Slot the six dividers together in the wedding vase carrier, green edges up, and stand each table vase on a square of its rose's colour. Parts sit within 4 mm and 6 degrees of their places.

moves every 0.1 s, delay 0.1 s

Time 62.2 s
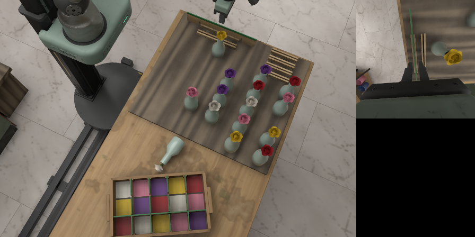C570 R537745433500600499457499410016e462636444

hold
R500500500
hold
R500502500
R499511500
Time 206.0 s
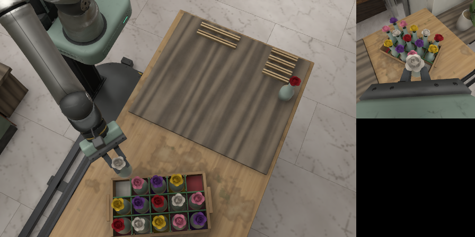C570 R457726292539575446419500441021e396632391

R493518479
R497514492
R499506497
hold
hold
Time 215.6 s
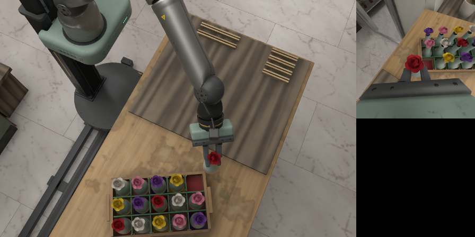C570 R520728296507575434401500490021e471648406

R475510477499512500500e507512488
R487515488499506500500
R495511496
R498503499500501500500
hold
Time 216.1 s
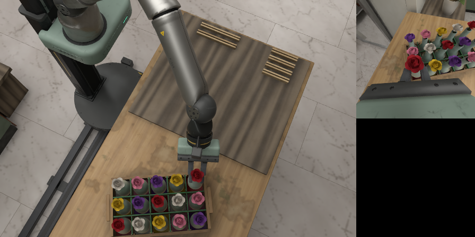C570 R510733287497574433400500505021e473653400

R501500501
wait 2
R500501500
R500504501500500501500
R500510501
R500514500
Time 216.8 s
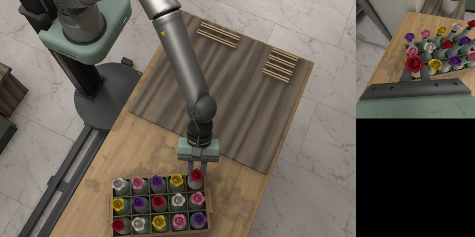C570 R510734287496575433400500506021e474654400

R500520500
R501524500
R501521500
R500516500
R499510501
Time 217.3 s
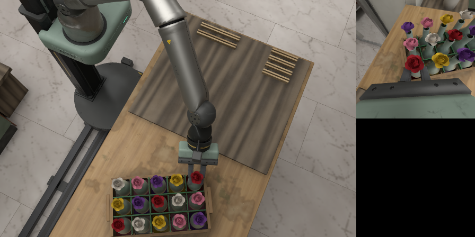C570 R510745287496574433400499506021e478659399

R500506501
R500502500
hold
hold
R500501500500500500521
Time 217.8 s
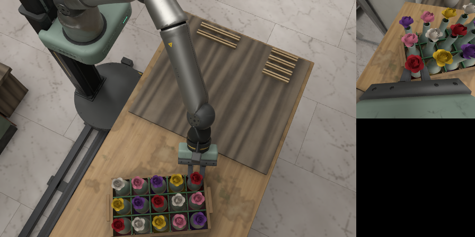C570 R510748288496575433400500506021e479660399

hold
hold
hold
hold
hold
R500492507
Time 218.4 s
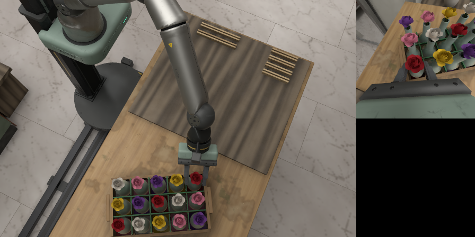C570 R510748288496575433400500506042e479660398

R501483515
R501476520
R501474520
R501467520
R501460520
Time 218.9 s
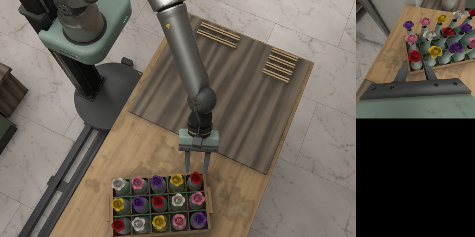C570 R510737296496574433400500506042e476653406

R501457516
R501459512
R500467509
R500477506
R501489502
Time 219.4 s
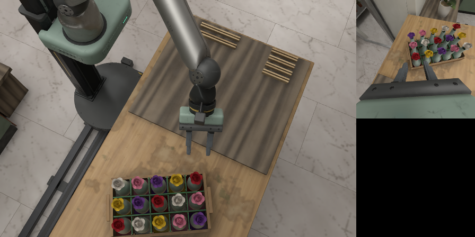C570 R511716304496575433400500506042e468642415

R501497500
hold
hold
hold
hold
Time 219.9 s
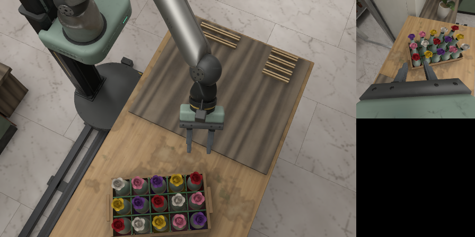C570 R511714304496575434400500506042e467641415

hold
hold
hold
hold
hold
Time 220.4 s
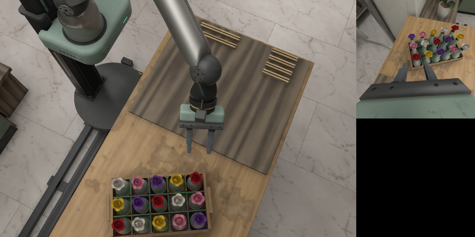C570 R511714304496575434400500506042e467641415

done
